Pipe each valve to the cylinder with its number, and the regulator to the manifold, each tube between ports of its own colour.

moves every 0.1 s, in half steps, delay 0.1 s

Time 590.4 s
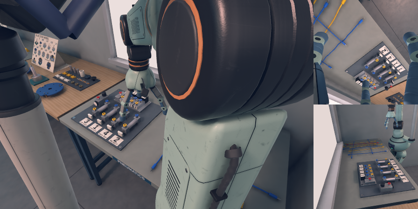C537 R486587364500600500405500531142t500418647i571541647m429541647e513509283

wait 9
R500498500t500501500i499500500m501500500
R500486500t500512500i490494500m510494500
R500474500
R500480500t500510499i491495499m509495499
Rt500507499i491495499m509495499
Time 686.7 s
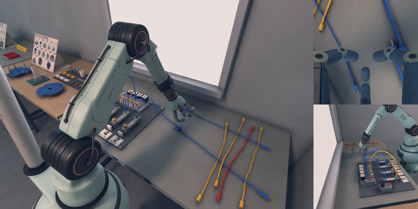C537 R540655427554583489419555520030t500477632i520511632m479511633e477537386

R518494495499464501500
R517492494499462501500
R517492494499462501500
R517492494499462501500
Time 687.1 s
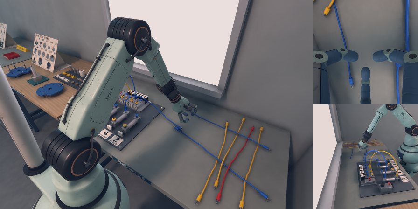C537 R544654426554584503416555495030t500477632i520511632m479511633e479532381

R517492491499462501500
R518492490497464500500
R517492491497464500500
R515492490497462503500
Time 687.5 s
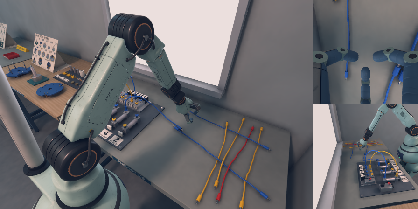C537 R548652425551584517421554471030t500477632i520511632m479511633e481529375

R515490487497462503500
R517490485497464500500
R514492483497462500500
R509494481497462500500
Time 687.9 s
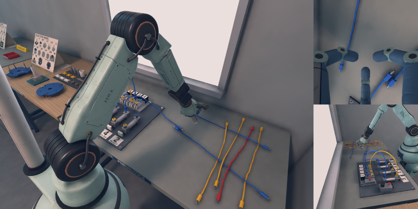C537 R551650422544585529432552448030t500477632i520511632m479511633e484527369

R508494480499462499500
R505496480500462497500
R501496479501462496500
R499496480503462497500
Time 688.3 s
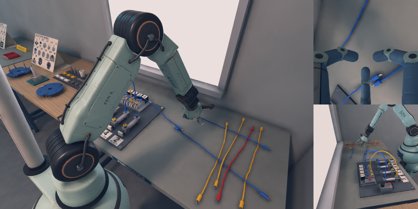C537 R552649418534585539451552430030t500477632i520511632m479511633e487526364

R498498479501462499500
R495500479501464499500
R494502480501464499500
R494502480500462500500
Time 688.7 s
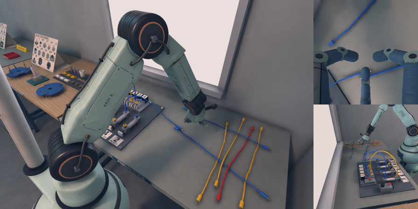C537 R551648414524584548473554420030t500477632i520511632m479511633e490526359

R494502483500462500500
R492502485500462500500
R490504488500462500500
R490506488500462500500
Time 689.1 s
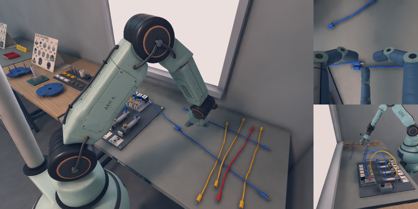C537 R549648411509584553498554416030t500477632i520511632m479511633e494527356

R490506490500462500500
R490506493501462501500
R487508496501462501500
R489508498500462500500
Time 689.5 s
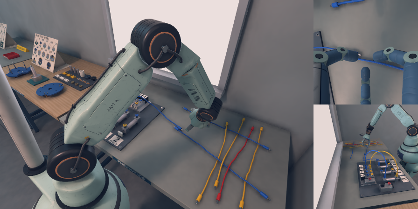C537 R546650409494584554522554419030t500477632i520511632m479511633e498530355

R490508499500464500500
R489508500501464501500
R487510502501464501500
R483512503499466501500
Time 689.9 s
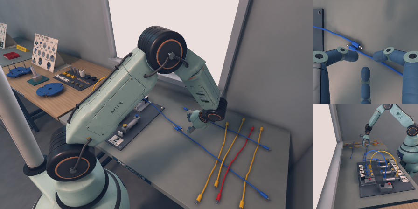C537 R543651408479584551544555428030t500477632i520511632m479511633e502535356

R468524514497476506500
R453534524497486509500
R451536528497490509500
R460532525499492507500
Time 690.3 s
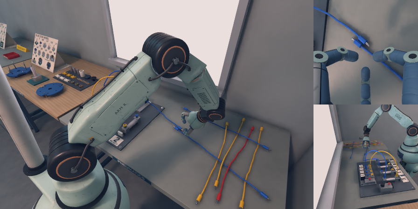C537 R536656411466583544555556437030t500477632i520511632m479511633e504539360

R478518515499494504500
hold
R499500501
hold
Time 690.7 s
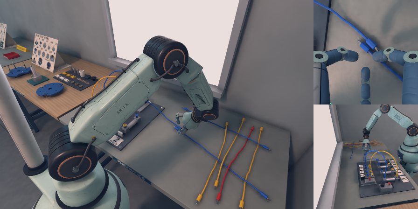C537 R530661414462582542556557439030t500477632i520511632m479511633e505542364

R505500494t500497500i503502500m498502499
R529502469
R553504440m498501500
R566506427
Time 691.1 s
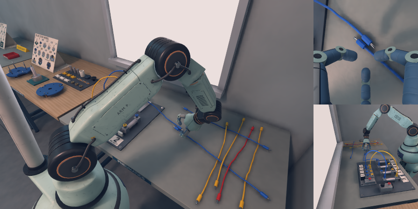C537 R534661410462582542556557439035t500474632i522513632m478513632e506543362

R560508433
R537524458
R512538487t500506500i496498500m504498500
R501532499
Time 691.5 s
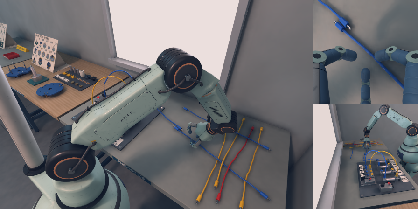C537 R545665398461582542556557440036t500474632i523513632m477513633e513548355

R501516499i496498500m504498500
R504506496t500503500i496497500m504498500
R504504496i496497500m504498500
R504506496t500503500i496497500m504498500
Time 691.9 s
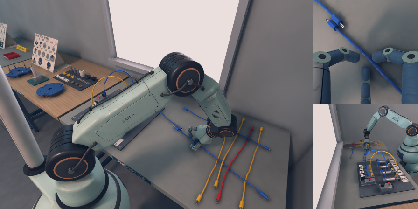C537 R545668398462582542556557439024t500480632i517510632m482510633e515551355

R504506496t500503500i496498500m504497500
R503504497t500504500i496498500m504497500
Rt500504500i496498500m504497500
Rt500504500i496498500m505498500
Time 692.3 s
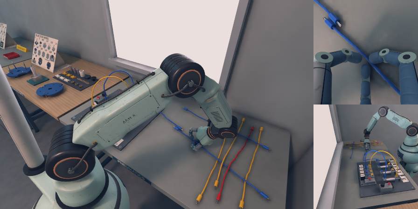C537 R546669397462582542556557439014t500484632i513507632m487507633e516552355

Rt500504500i496498500m505498500
Rt500504500i496497500m505498500
Rt500504500i496497500m505497500
Rt500505500i495497499m505497499
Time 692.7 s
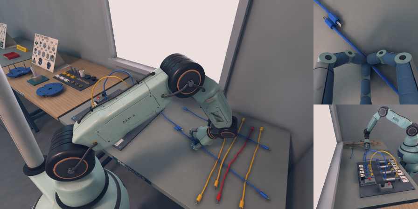C537 R546669397462582542556557439004t500489632i509505633m491505634e516552355

Rt500505500i494497499m506497499
Rt500505500i498500498m507497498
R500476500t500505500i498500498m503500498
R500438500t500506499
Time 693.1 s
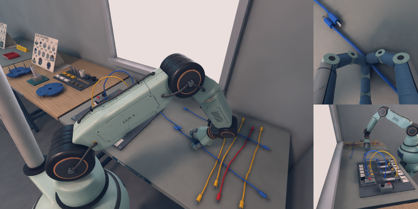C537 R546669397462582542556557439001t500494634i510504635m493504636e516552355

R512438511t500502498i495498497m505497496
R529472527t500503497i492496495m509494494
R542498537t500505495i489494492m512492491
R547506541t500506495i489494492
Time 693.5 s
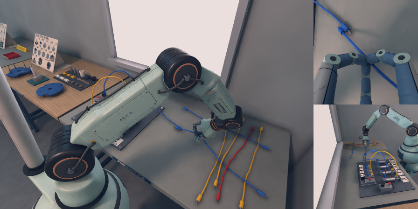C537 R550659401462582542556557439000t500495633i509505634m493504635e513548355

R545506540m512493491
R544504538
R533520529
R515544514
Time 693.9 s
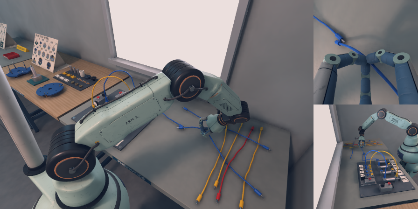C537 R560661409461582541556557439000t500495633i509504634m493504635e517558358

R503548503
R500534500
R500518500t500503496i492498494m509496493
R500508500t500491500i503504497m497503496
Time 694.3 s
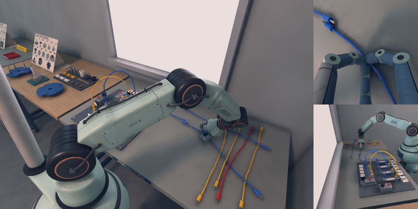C537 R561669410461582542556557439000t500495633i509503634m493503635e520566360

Rt500479500i514510499m485510498
Rt500477502i517512500m482512499
Rt500484501i517511501m482512501
Rt500493500i513509500m486509500
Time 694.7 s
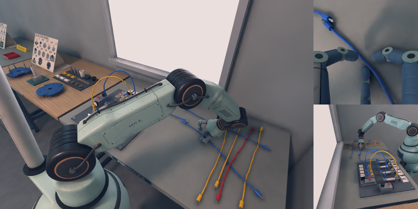C537 R561669410462582542556557439032t500474634i521511632m480511632e520566360

Rt500498499i509507500m489508500
Ri507506501m492506501
R499506499t500500499i505505502m494506502
Ri504505503m496505503
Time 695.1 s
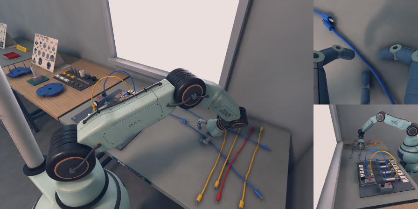C537 R561669410462583542556556439048t500470633i529516630m471516630e520566360

Ri502504504m497504504
hold
R500490500i501504503m498504504
R499462501t500499500i501504503
R481454520t500503500i495497500m506497500
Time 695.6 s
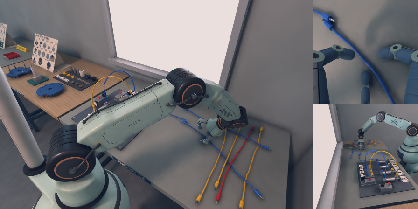C537 R561668410462583542556556439050t500470633i530517633m470518633e520565360

R452472551t500503500
R436488574i491493499m510493499
R433494580t500505500i498498499m502498499
R451496555i496497499m504497499
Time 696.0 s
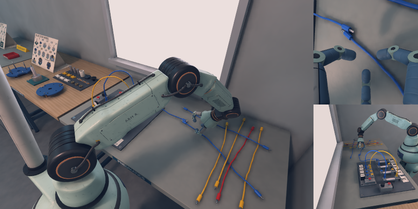C537 R552661420462582542556557439040t500472633i524514633m476515633e514557365

R478498523t500501499i494497498m506496498
R496500504t500499500i499500500m501500500
Rt500502499i498499499m502499499
Rt500499500i501500500m499500500
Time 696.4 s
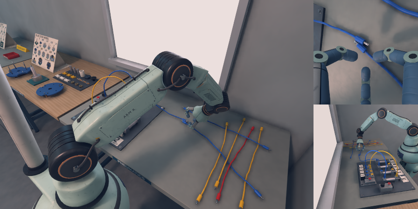C537 R546661427462582542556557439030t500475632i519511632m481511632e511555369

R486510512497502497500t500502499i496497498m504497498
R463526531494504495500t500504498i492495496m508495496
R459536532496504496500t500508496i489494494m511494494
R475538521497502497500t500500501i501501502m498501502
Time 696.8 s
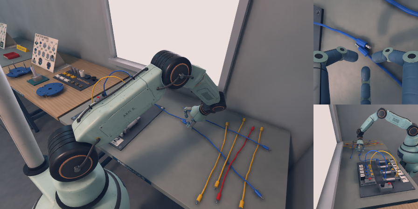C537 R542664430464584541556554437024t500477631i517509630m484509630e509554371

R490532507t500502503i500500504m500500504
R499518501i500500504
R500508500t500504501i503502503m498502502
R499510501t500505500
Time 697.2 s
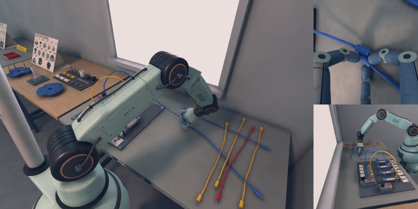C537 R539670433465585540556553436017t500481632i513506630m486508632e508557374

R499512501t500505500
Rt500502499i499501501m504499499
Rt500502498i497500500m506497497
hold
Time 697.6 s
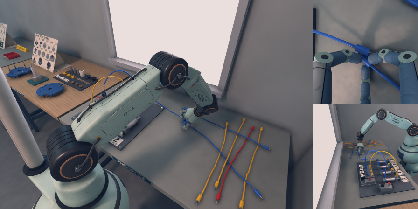C537 R539670433466585540556553436015t500485632i513506630m485508632e508557374

R497506500t500502500m504499499
R496500502t500501501m504500499
R497490503
R499478501i496500498
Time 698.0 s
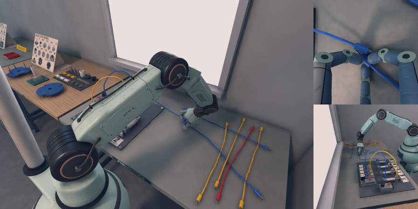C537 R539670433465585540556553436013t500486630i513506631m487507632e508557374

R500466500i496499498m504498497
R501456499t500501499m505498497
R501464499t500502499i495498497
Ri494498496m506498496
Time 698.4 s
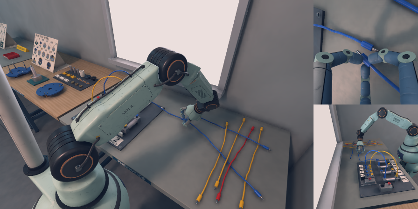C537 R539663433465585540556553436013t500486631i513506631m487507632e506552373

R500498500t500502499
hold
Ri493498496m507498496
R499492513497508506500
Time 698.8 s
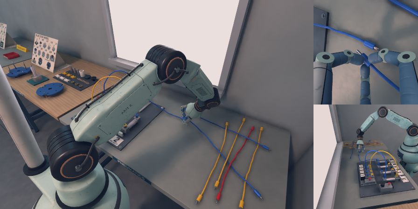C537 R539661433465585540556553436011t500488630i513506631m487506631e506551372

R495480531493522510500
R494472544491530513500
R494470547491532516500i492498495
R493472545491534519500m508498495
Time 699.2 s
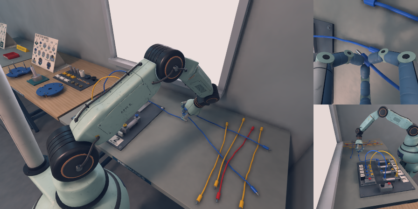C537 R538657439465584541543553427011t500488630i513506631m487506631e504551374

R493470545491534519500
R492470547489532517500i491497494m509498495
R490470546489532517500t500499501i492498495m507499496
R489472544491532519500
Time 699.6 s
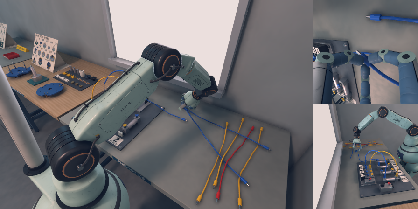C537 R537650449464583543515551415011t500488630i513506631m487506631e502551377

R489470544491532519500
R486472544491532519500i492499495
R484472546489532520500
R483472544489530520500
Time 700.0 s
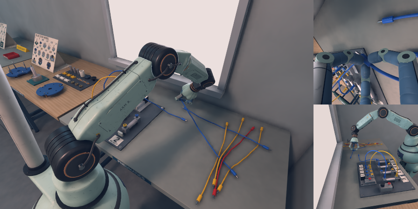C537 R534644459463581546487544411012t500487630i513505631m487507631e500551380

R479472543489530520500
R476474540488530522500i492500495m506497496
R474476539486528520500i491501495
R470476538486528520500
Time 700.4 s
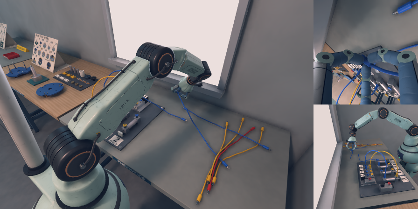C537 R529638468461579547461532414012t500487630i513505631m488508631e497552383

R466478534487528523500
R461480530485528525500m506496496
R460486525484526523500
R457488523482524522500i491502495
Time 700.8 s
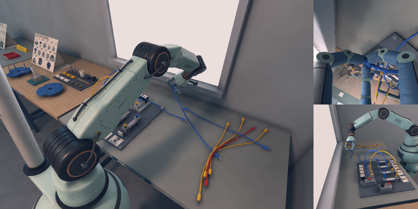C537 R522633476458578547440515422012t500487630i513505631m488508631e494553387

R458490518482522522500
R457492514481524523500
R458496510479524522500
R456498508477522522500
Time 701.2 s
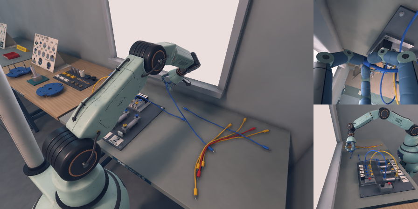C537 R512631480453576544426493434011t500487630i513505631m487507632e491552389

R456500506477520522500
R458504501477522522500m506496496
R459506500478522520500
R459506497477520519500t500503499i493499497m507496496
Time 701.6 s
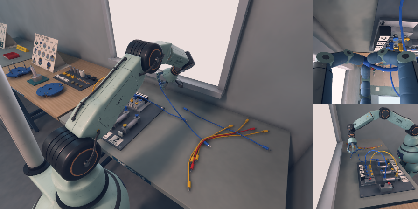C537 R503631481447576539419469450011t500487630i513505631m487507632e488552391

R462508494474520519500
R463512493474522519500i493499497
R464514491474522519500i492499496m508496495
R466512490472520518500
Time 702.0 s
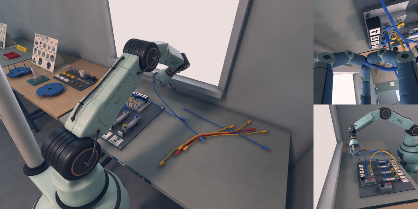C537 R494633480442574534418450471010t500489630i513504631m487507632e485551393

R466514490472520518500t500502500
R467514488474518516500m508495495
R470512488475516515500
R469514490476516513500i491499496m509495495
